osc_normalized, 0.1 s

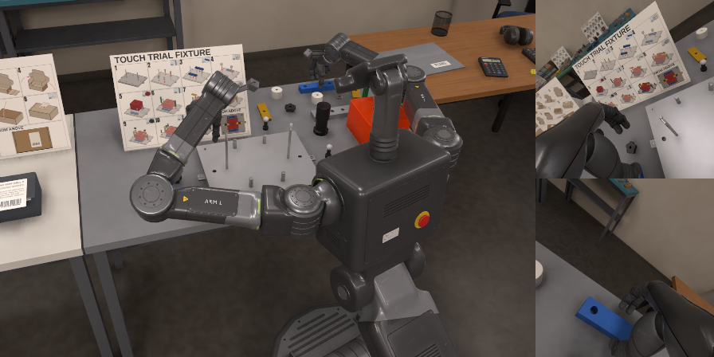R 749 -358 39, 0 0 -100, 96 -27 0, 45, tips 15 16 125, 24 77 126, 7 76 125, -10 40 66, -22 39 59. L 459 246 211, 0 0 -100, -100 1 0, 53, tips 14 -13 125, 24 -81 126, 6 -80 125, -10 -40 66, -21 -39 60. Base. Camera -594 756 1084, 62 -42 -67, -53 -85 4

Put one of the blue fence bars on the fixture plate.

[0.000, 0.001, -0.031, 0.000, 0.000, 0.000, 0.23, -0.001, 0.013, 0.000, 0.000, -0.013, 0.000, 0.000, -0.012, 0.000, 0.000, 0.000, 0.000, 0.000, 0.000, 0.000, 0.000, 0.000, 0.000, 0.000, 0.000, 0.000, -0.11, 0.000, 0.000, 0.000, 0.000, 0.000, 0.000, 0.000, 0.000, 0.000, 0.000, 0.000, 0.000, 0.000, 0.000, 0.000, 0.000, 0.000, 0.000]
